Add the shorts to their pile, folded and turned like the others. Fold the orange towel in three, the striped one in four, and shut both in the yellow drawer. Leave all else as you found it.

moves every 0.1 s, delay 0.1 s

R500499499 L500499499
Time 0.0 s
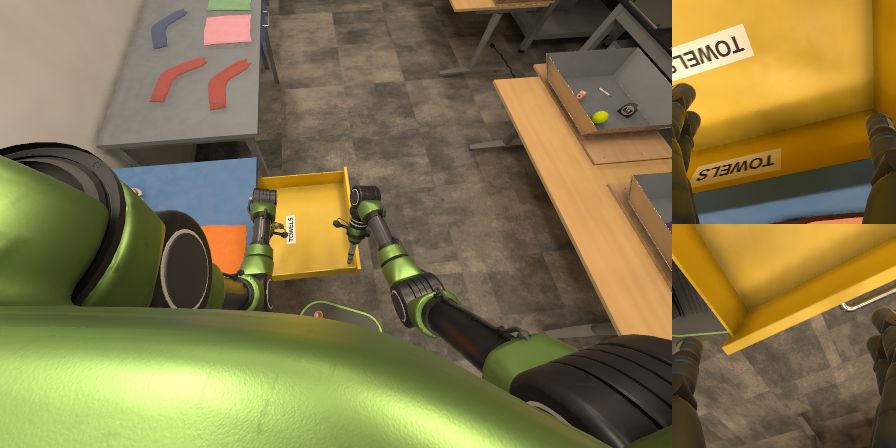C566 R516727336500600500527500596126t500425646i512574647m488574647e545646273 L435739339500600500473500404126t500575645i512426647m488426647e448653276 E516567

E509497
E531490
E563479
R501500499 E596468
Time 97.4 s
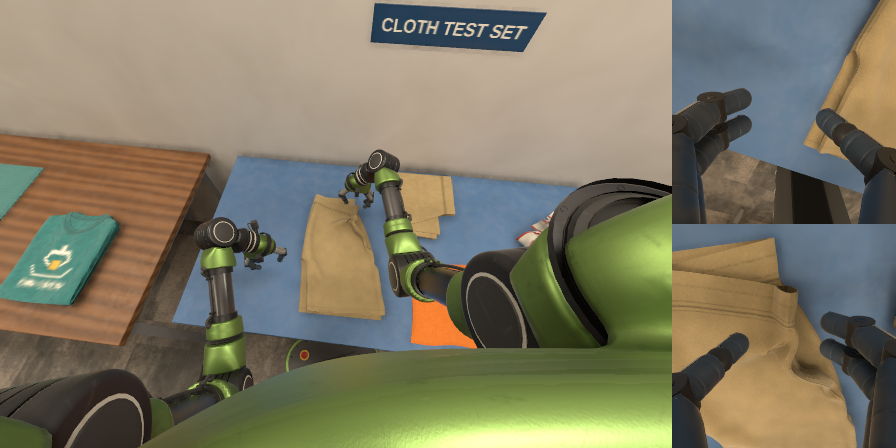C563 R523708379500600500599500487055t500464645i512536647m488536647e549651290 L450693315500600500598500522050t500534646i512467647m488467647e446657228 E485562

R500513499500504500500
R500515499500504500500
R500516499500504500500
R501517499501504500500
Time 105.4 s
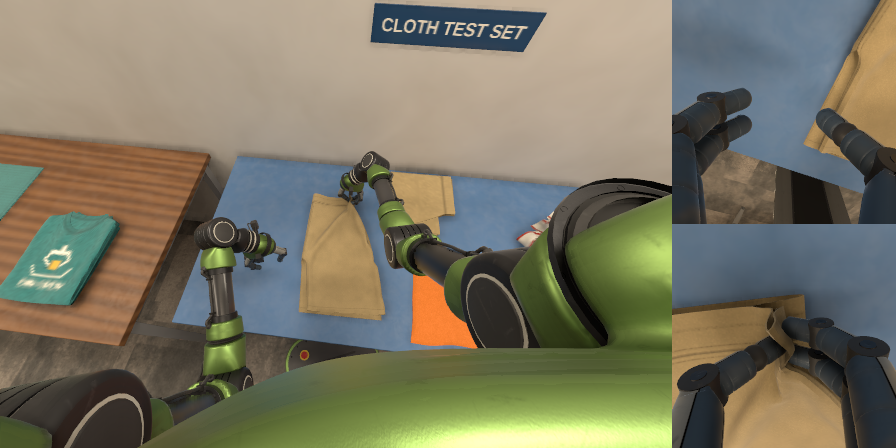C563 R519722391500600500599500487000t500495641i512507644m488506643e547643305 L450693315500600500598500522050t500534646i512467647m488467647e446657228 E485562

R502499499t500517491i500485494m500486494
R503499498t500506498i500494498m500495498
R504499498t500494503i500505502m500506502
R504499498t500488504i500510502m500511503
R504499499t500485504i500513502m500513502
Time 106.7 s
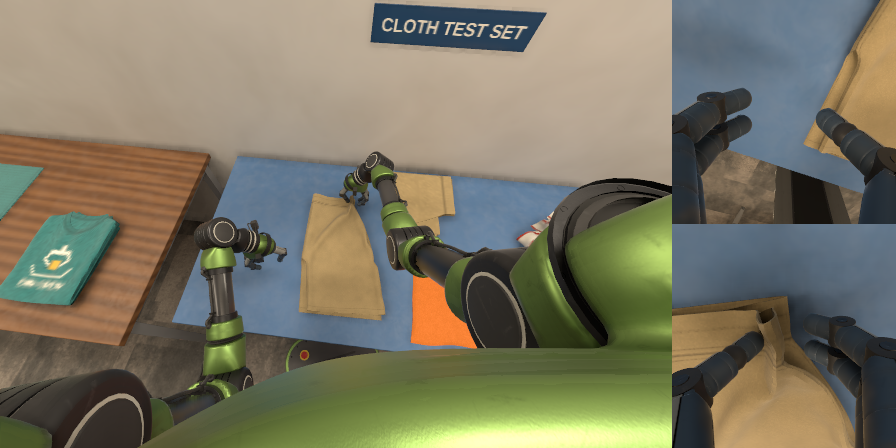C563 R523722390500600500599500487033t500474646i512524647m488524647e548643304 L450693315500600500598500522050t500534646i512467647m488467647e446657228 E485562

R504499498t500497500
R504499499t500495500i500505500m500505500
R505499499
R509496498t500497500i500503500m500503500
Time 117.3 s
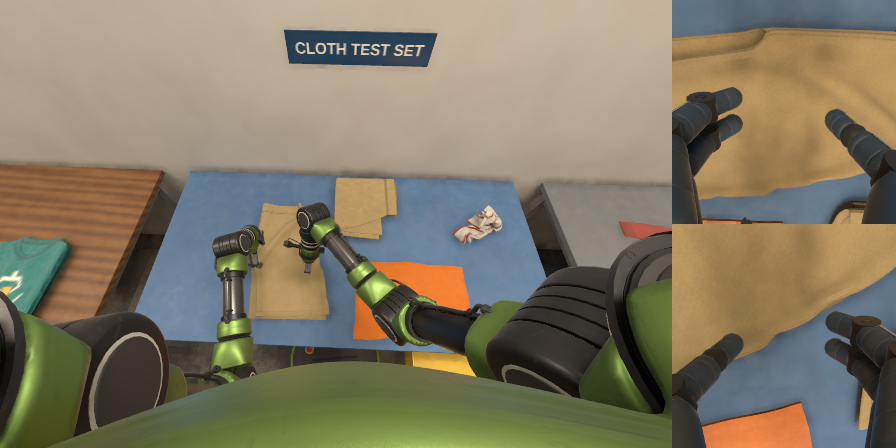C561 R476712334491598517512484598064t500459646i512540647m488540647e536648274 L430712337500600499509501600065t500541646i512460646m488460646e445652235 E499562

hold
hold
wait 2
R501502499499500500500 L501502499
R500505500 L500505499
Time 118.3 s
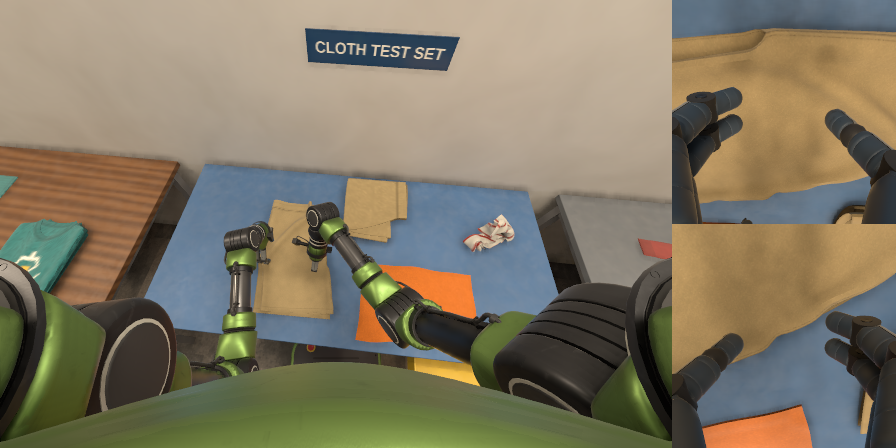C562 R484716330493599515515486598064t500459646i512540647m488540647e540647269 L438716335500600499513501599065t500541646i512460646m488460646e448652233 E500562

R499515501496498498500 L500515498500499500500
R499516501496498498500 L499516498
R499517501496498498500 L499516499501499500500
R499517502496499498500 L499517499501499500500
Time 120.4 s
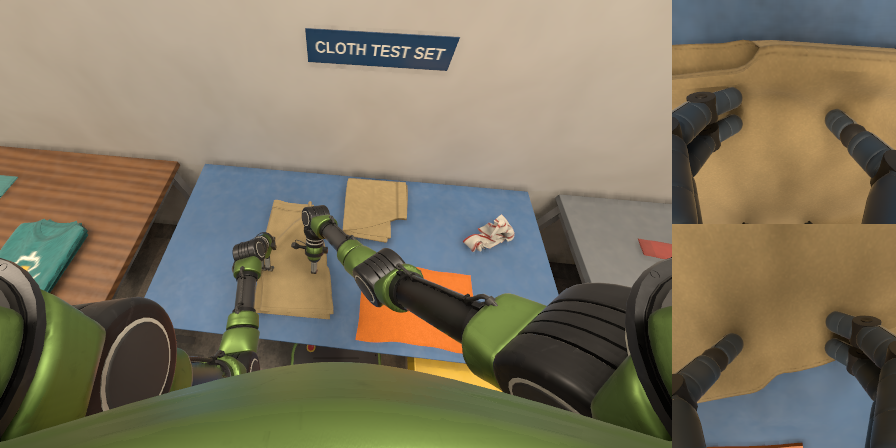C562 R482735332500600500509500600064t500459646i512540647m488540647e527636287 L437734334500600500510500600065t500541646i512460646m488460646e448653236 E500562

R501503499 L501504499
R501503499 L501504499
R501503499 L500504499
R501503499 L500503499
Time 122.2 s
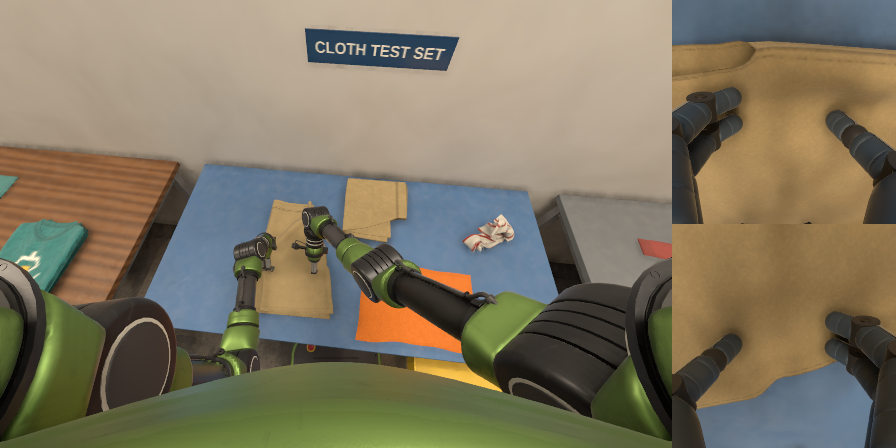C562 R482736333500600501509499600064t500458645i512539647m488540647e526635290 L436736335500600499510501600065t500541645i512460647m488460647e448653237 E500562

R501502498t500517497i500488498m500488498 L500503499501500500500t500482498i500513498m500513498
Ri500488498m500488498 Lt500484497i500513498m500513498
Rt500511498i500490499m500490499 L501502498t500489499i500510499m500510499
Rt500504500i500493500m500494500 Lt500495500i500507500m500507500
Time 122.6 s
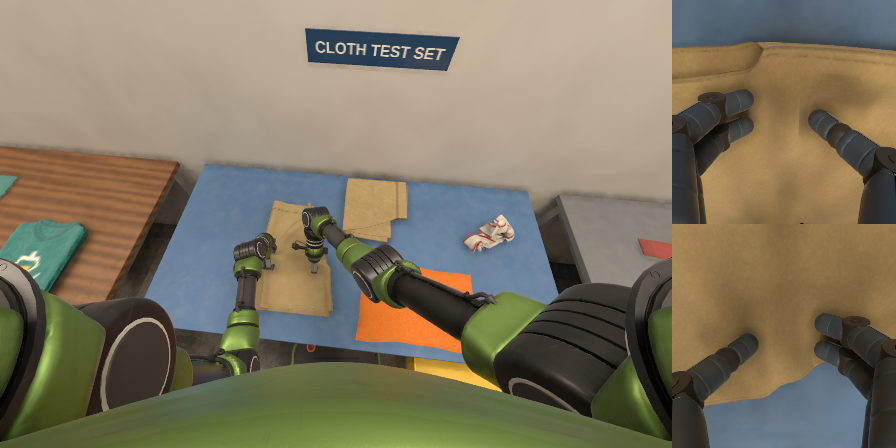C562 R482736332500600501509499600038t500474643i512529645m488529645e526635289 L436737335500600500510500600037t500525643i512471645m488471645e448653237 E500562

R501501498t500501502i500496501m500497501 Lt500499502i500504501m500504501
R501502498t500499502 L501502499
Lt500501501
hold
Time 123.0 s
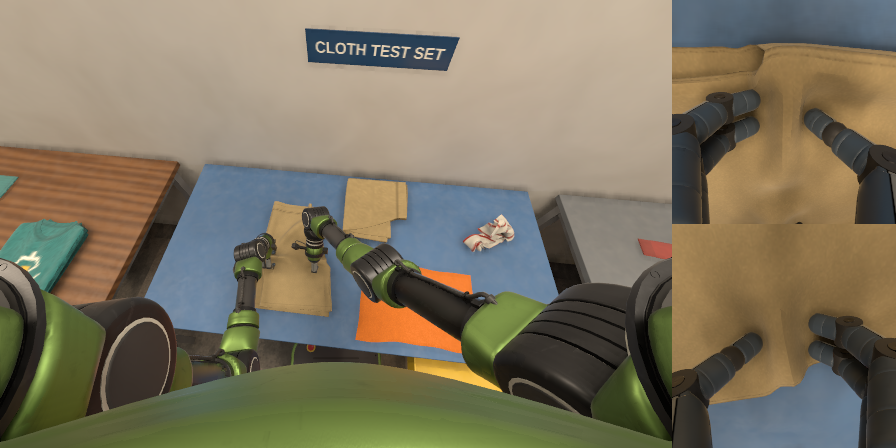C562 R482736332500600501509499600035t500475644i512527646m488526646e525634290 L436736335500600500510500600034t500524644i512474646m488474646e448653237 E500562

Rt500498500 Lt500501500i500500501m500501500
Rt500495501i500502501m500503501 Lt500505501i500497501m500497501
Rt500491501i500506501m500507501 Lt500510501i500493501m500493501
Rt500491501i500508501m500508501 Lt500511501i500492501m500492501
Rt500491501i500509501m500509501 Lt500510501i500491501m500492501
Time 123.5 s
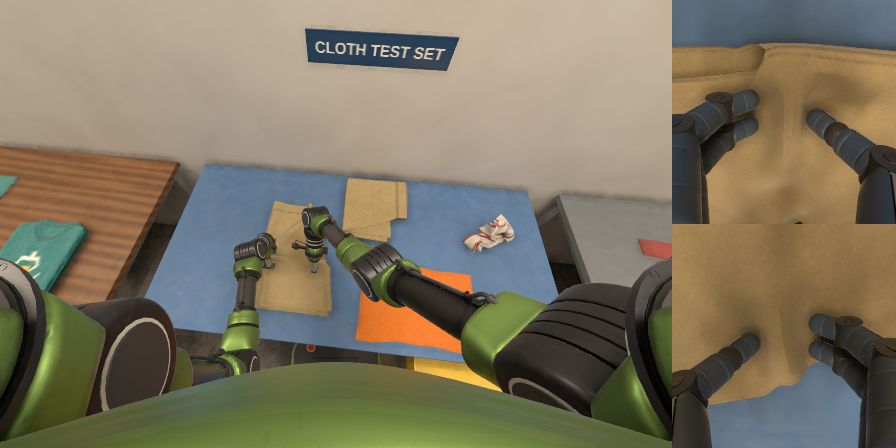C562 R482736333500600501509499600041t500470645i512528646m488528646e525634290 L436736335500600500510500600041t500530645i512472646m488471646e448653237 E500562

Rt500492501i500508501m500508501 Lt500508501i500492501m500492501
Rt500493501i500507501m500507501 Li500493501
Ri500506500m500506500 Lt500504500i500494500m500494500
R502502498t500503500i500498500m500498500 Lt500497499i500502500m500502500
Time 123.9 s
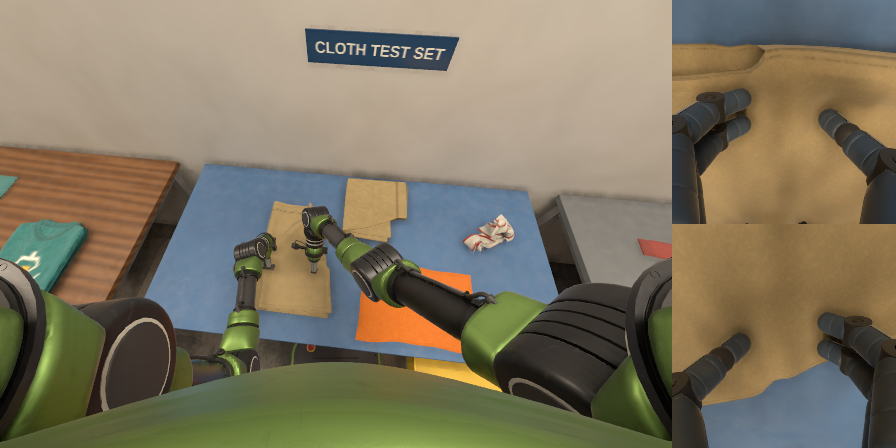C562 R482736333500600501509499600054t500464645i512535647m488535647e525634290 L436736335500600500510500600055t500537646i512466646m488465646e448653237 E500562

Rt500511498i500491499m500491499 Lt500488498i500509499m500509499
Rt500519496i500485498m500485498 Lt500478495i500517497m500517497
Rt500522493i500482496m500482496 L500502498t500475492i500520495m500521495
Rt500516496i500486497m500486497 Lt500481494i500517496m500517496
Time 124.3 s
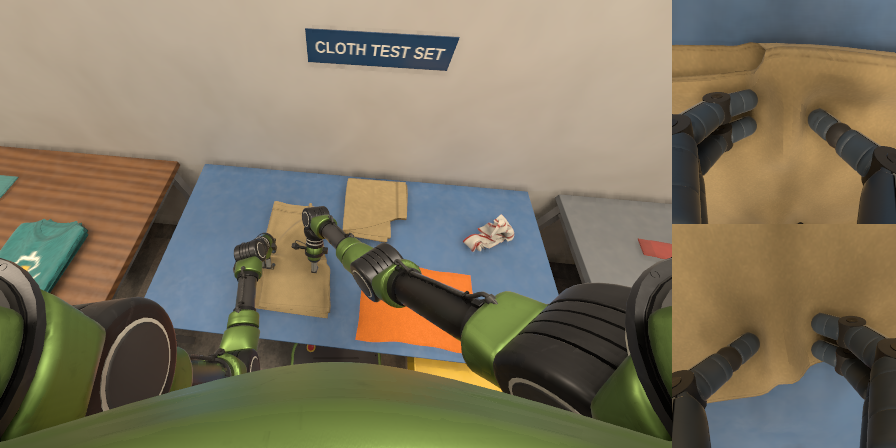C562 R482736333500600500509500600027t500480642i512524645m488523645e525634290 L437737335500600500510500600024t500519642i512478644m488478644e448653237 E500562

R501502498t500506499i500492499m500493499 L500501498t500493499i500508499m500509499
Rt500499502i500498501m500498501 L501502498t500501503i500502502m500502502
R501501498t500496503i500501502m500500502 Lt500504504i500499503m500499503
R501502498t500496503m500501502 Lt500504503
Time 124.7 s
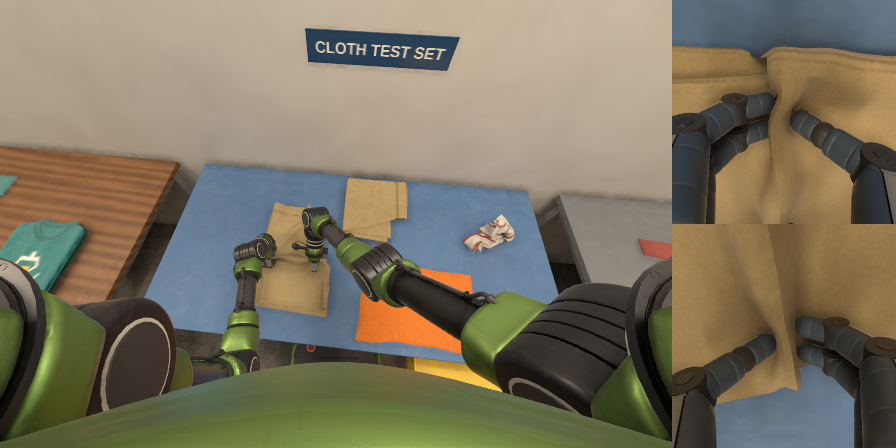C562 R482737332500600500509500600016t500484642i512517644m488517644e525634290 L437737335500600500510500600012t500514642i512485644m488485644e448653236 E500562

Rt500496503i500502502m500502502 Li500498502
Lt500503502
Lt500503502m500498502
Rt500496501i500503501m500503501 Lt500504502i500497502m500497502
R501502498t500492502i500506502m500506502 Lt500507502i500492502m500493502
Rt500488502i500510502m500510502 Lt500512502i500488502m500488502
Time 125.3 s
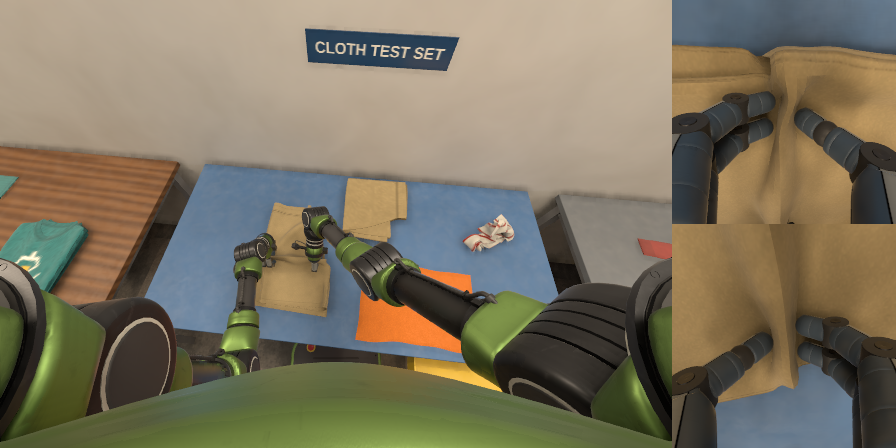C562 R482737333500600500509500600018t500482644i512517645m488518645e525634290 L436737335500600501510499600016t500517644i512485645m488485645e448653237 E500562

Rt500488502i500511502m500511502 Lt500512501i500487501m500487501
R502502498t500489501i500511501m500511501 Lt500512501i500487501m500487501
R502502498t500491501i500510501m500510501 Lt500509501i500489501m500489501
Rt500492501i500509501m500508501 L500503498t500508501i500490501m500490501
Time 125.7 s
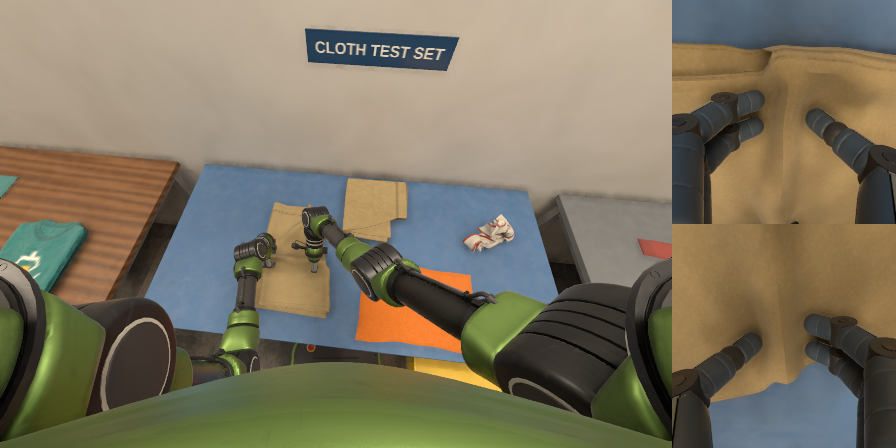C562 R482736333500600500509500600037t500472645i512526646m488526646e525634290 L436736335500600501510499600037t500528645i512475646m488475646e448653237 E500562

Ri500507501m500507501 Li500491501
Rt500502500i500499500m500498500 Lt500498500i500501501m500501501
Rt500514497i500490498m500489498 Lt500486497i500510499m500511499
Rt500525492i500481495m500481495 L501502497t500475492i500519496m500519496
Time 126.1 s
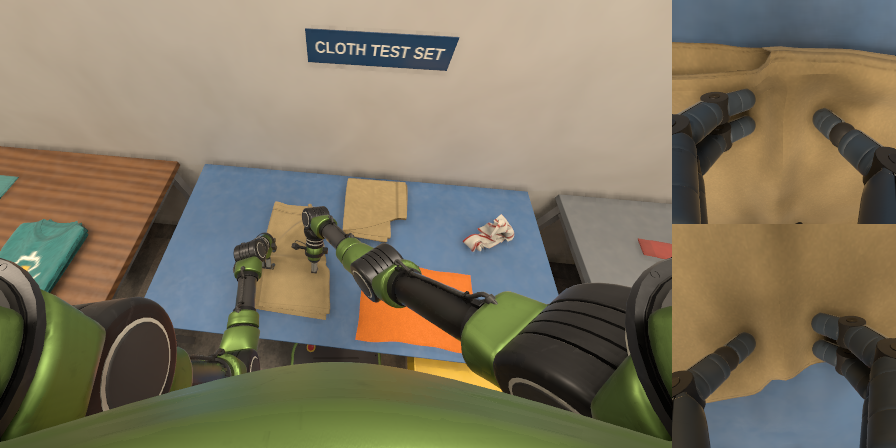C562 R482736332500600500509500600041t500470645i512528646m488529646e525635290 L436736335500600500510500600042t500530645i512471646m488471646e448653237 E500562

Rt500528489i500477493m500478493 Lt500471488i500524493m500524493
Rt500520492i500482495m500483495 L501502499t500479491
Rt500506499i500492499m500492499 Lt500493498i500509498m500509498
R501500499t500499503i500498502m500498502 L501501499t500501503i500502501m500503501
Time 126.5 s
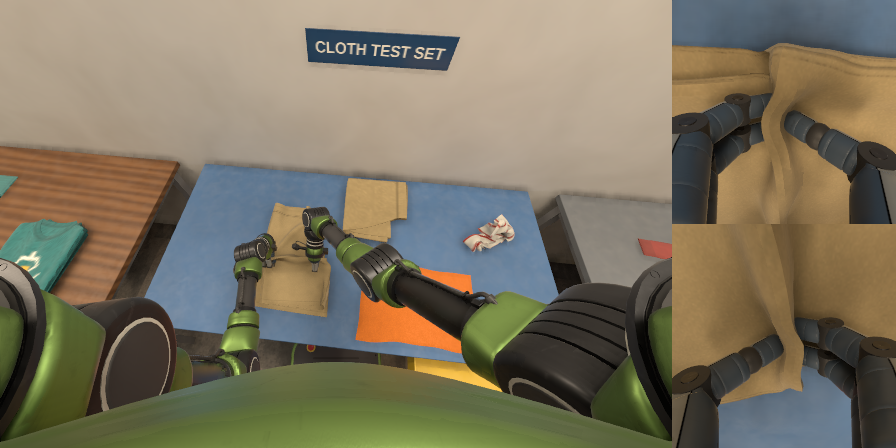C562 R482737332500600500509500600003t500492638i512512642m488512642e526634289 L437737335500600500510500600003t500508638i512488642m488488643e448653236 E500562

R501501498t500497504i500500502m500500502 Lt500504504i500500502m500501501
R501502499t500496503i500501501m500501501 L500502499t500505504i500499502m500499502
R501503499i500501501m500501501 L500503499i500498501
Rt500496502m500502501 Lt500504503i500498502m500498502
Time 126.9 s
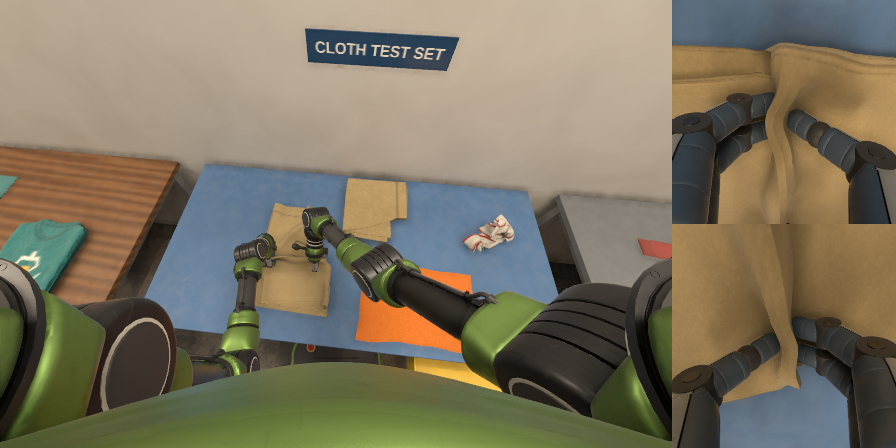C562 R482737332500600500509500600006t500489642i512512644m488512644e525634290 L436737335500600500510500600007t500511642i512488644m488487644e448653237 E500562

Ri500502502m500503502 Lt500504502i500497501
Rt500495502i500503502 Lt500504502i500497502m500497501
R501502498t500493502i500507502m500506502 Lt500506502i500494502m500494502
Rt500490503i500510502m500510502 Lt500509502i500491502m500491502
Rt500490502i500511502m500511502 Lt500510502i500490502m500490502
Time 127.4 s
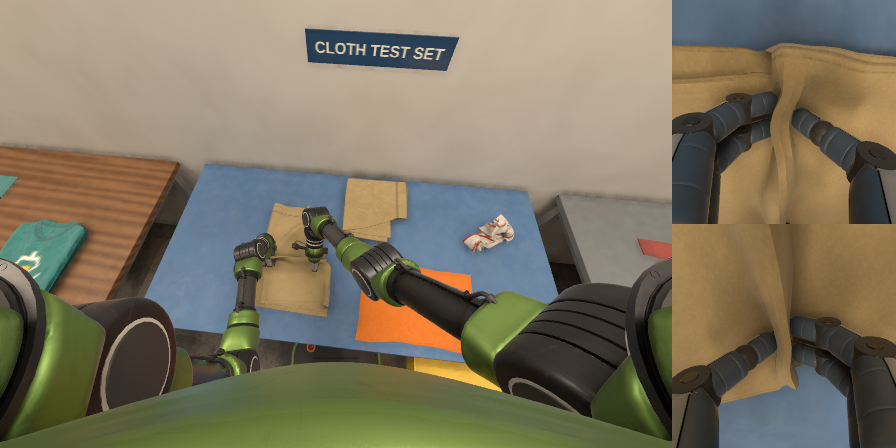C562 R482737333500600500509500600011t500485643i512513645m488513645e525634290 L436737335500600501510499600012t500515644i512486645m488486645e448653237 E500562

R501502499t500490502i500511502m500511502 Lt500510502i500490502m500490502
Rt500491502i500509502m500509502 L501503497t500509502i500490502m500490502
Rt500492502i500508502m500508502 Lt500508501i500491501m500491501
R501502498t500493502i500507502m500507502 Li500491501m500492501
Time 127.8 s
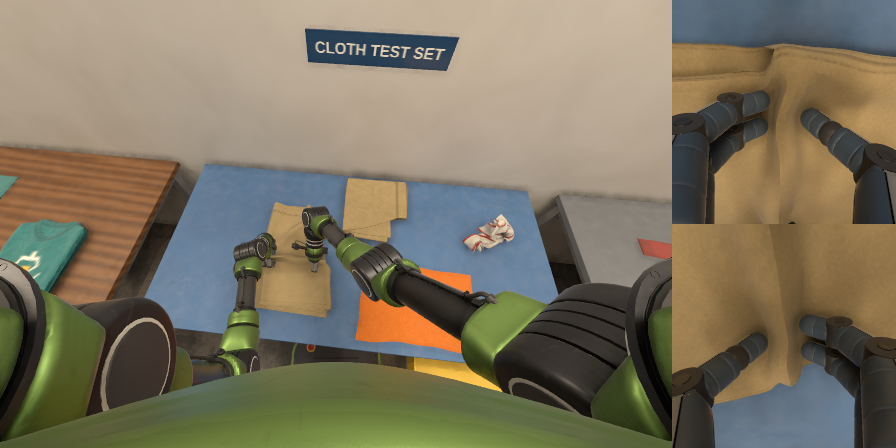C562 R482736333500600500509500600027t500478645i512521646m488521646e525634290 L436736335500600501510499600027t500523645i512479646m488479646e448653237 E500562

Rt500501500i500500501m500500501 Lt500498499i500501500m500501500
Rt500510497i500492498m500492498 L500503498t500487497i500509499m500509499
Rt500519493i500485496m500485496 Lt500477492i500518495m500517495
R501502498t500520492i500484495m500484495 Lt500471487i500523492m500523492
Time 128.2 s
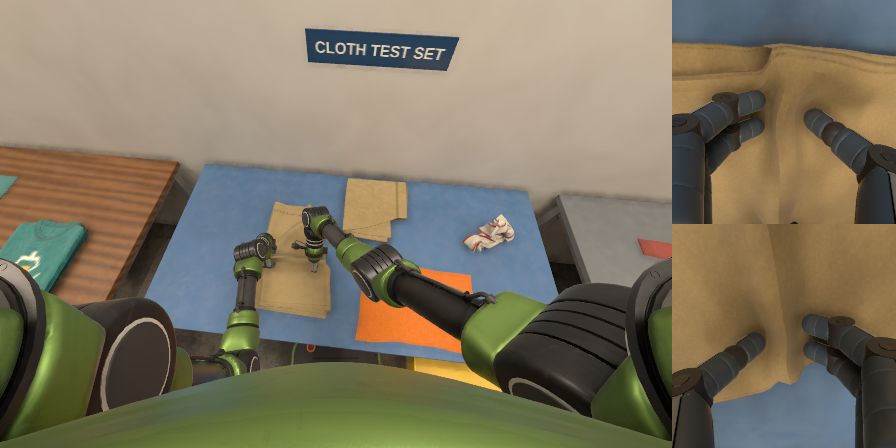C562 R482736332500600501509500600021t500481644i512519645m488519645e525634290 L436737335500600500510500600021t500519644i512481645m488481645e448653237 E500562

Rt500518492i500485495m500485495 L501501499t500478489m500519493
R501500499t500508498i500491498m500492498 L501500499t500489496i500511497m500512497
R501501498t500502501i500496500m500496500 L501501499t500495499i500506499m500507499
R501502498t500500502i500499501m500498501 L501502499t500499501i500502500m500503500
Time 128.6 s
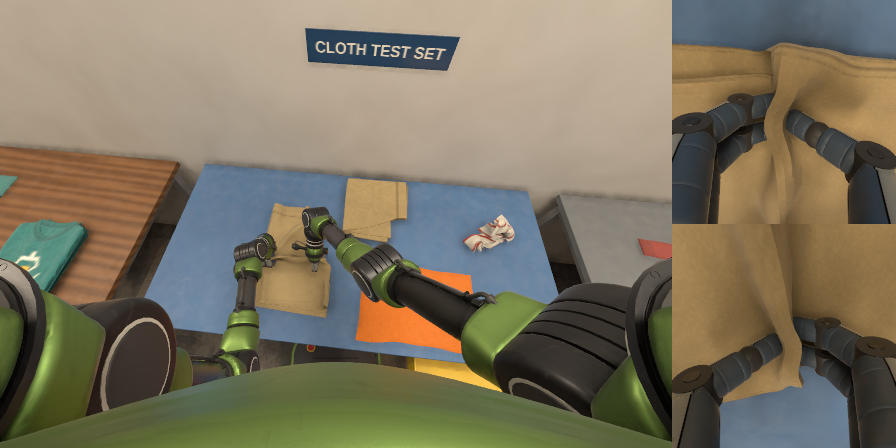C562 R482737332500600500509500600003t500491641i512511644m488512644e526634289 L437737335500600500510500600003t500509640i512489643m488489644e448653236 E500562

Rt500498502m500499501 Lt500501502i500501501m500502500
Rt500498502i500500501m500500501 Lt500502502i500499501m500500501
Rt500497502 Lt500502502
Rt500496502i500502501m500503501 Lt500504502i500497501m500498501
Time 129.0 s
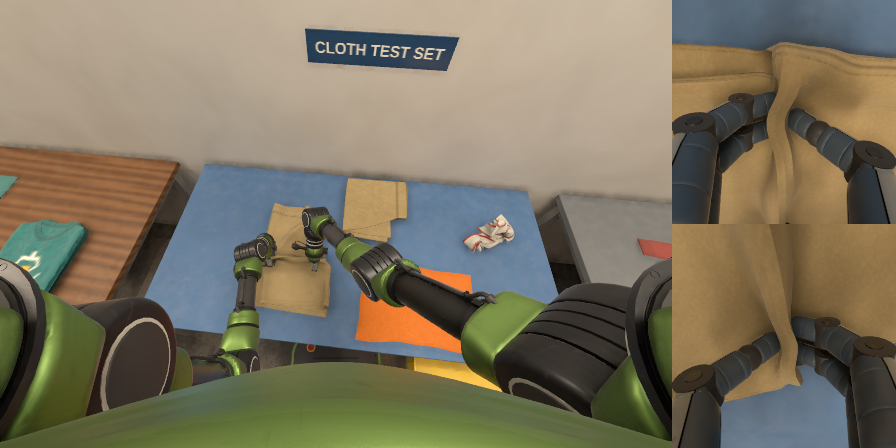C562 R482737333500600501509499600006t500489643i512512645m488512645e525634290 L436737335500600500510500600006t500511643i512488645m488488645e448653237 E500562

R501502499t500495502i500503501 Lt500505503i500496502m500497502
Rt500495503i500504502m500504502 Lt500505503m500496502
Rt500499501i500501501m500501501 L501503498t500501501i500499501m500500501
Rt500507498i500494499m500495499 Lt500491497i500507498m500507498
R501502499t500514493i500488495m500488495 L500503497t500484492i500513495m500513495
Rt500514494 L500502498t500486494i500511496
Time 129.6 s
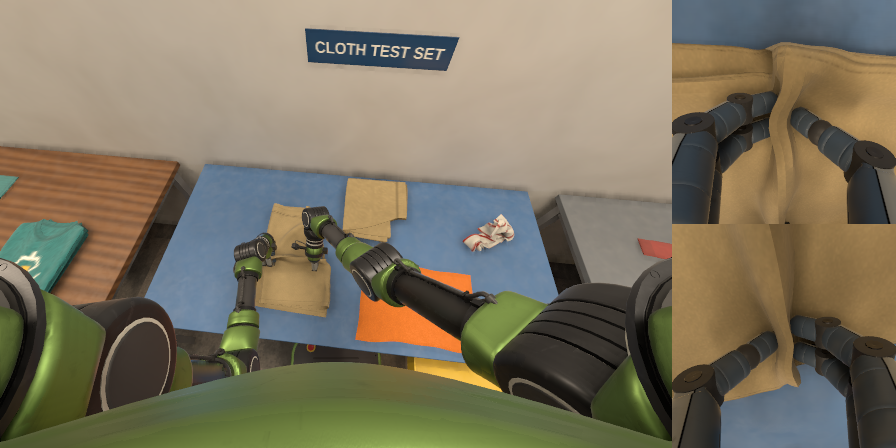C562 R482736333500600500509500600005t500489643i512511645m488512645e525634290 L436737335500600500510500600005t500510643i512489645m488488645e448653237 E500562

Rt500518490i500484493m500484493 Lt500483491i500515494m500515494
Rt500520490i500483493m500483493 L501502499t500482490i500515493m500516493
Rt500522487i500481491m500481491 Lt500478487i500518491m500519491
R501502498t500523487m500480491 Lt500477487i500519491m500520491
Ri500481491
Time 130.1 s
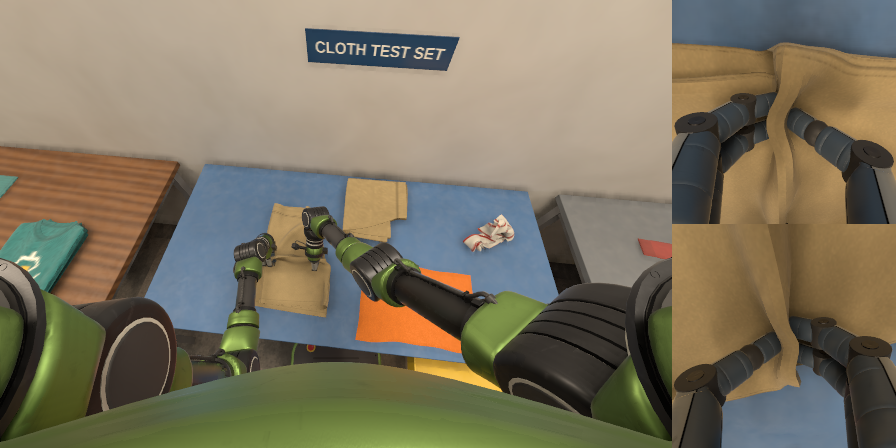C562 R482737332500600500509500600002t500491642i512509644m488510645e525634290 L436737335500600500510500600002t500509642i512490644m488489645e448653237 E500562

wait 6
L500503498
hold
hold
hold
R501499498 L501500499
R501496498501500500500 L501497499
R501492498 L501493499
R501489498502500500500 L500489499
